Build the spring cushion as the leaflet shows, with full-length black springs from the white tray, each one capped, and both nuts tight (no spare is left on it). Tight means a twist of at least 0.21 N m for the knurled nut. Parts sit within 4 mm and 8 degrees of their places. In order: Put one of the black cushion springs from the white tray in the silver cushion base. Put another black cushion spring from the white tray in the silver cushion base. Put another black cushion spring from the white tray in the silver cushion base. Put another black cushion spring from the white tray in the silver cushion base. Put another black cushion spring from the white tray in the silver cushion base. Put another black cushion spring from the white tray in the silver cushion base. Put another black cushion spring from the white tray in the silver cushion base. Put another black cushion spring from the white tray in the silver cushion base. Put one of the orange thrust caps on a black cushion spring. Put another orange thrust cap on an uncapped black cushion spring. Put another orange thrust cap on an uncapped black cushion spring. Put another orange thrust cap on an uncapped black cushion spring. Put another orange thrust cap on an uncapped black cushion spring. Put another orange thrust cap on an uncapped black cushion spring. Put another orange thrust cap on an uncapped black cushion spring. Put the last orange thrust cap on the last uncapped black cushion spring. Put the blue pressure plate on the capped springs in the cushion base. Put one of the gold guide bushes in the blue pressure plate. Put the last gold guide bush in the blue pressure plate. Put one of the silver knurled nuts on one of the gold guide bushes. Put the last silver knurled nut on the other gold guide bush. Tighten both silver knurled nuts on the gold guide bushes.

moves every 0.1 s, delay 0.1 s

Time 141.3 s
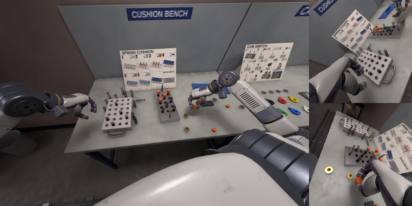C550 R554621345506599487407510536015t515532624i524562625m506561625r490543556l478542551e621587284 L424599316500600500463500407025t515473624i524433625m506433626r490460566l479461559e366575232

R450499506498492500500e484490543
R452500506498492500500e470518538
R446500506498490500500t500513496e455536540
R441501507498489499500t500509497i500496499m500495498
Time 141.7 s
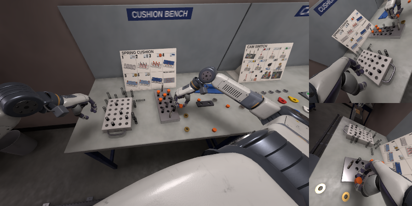C550 R534621347509598484404513525015t515532624i524562625m506561625r490543556l478542551e611590300 L424599316500600500463500407025t515473624i524433625m506433626r490460566l479461559e366575232

R443502506498490499500
R451504505498491499500
R465506503499493499500i499496499
R479506502
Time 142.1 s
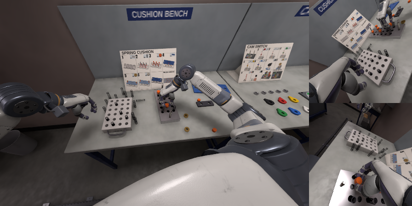C550 R514622349513598483402515511015t515531624i524562625m506561625r490543556l478542551e593598312 L424599316500600500463500407025t515473624i524433625m506433626r490460566l479461559e366575231

R490504501
hold
hold
hold
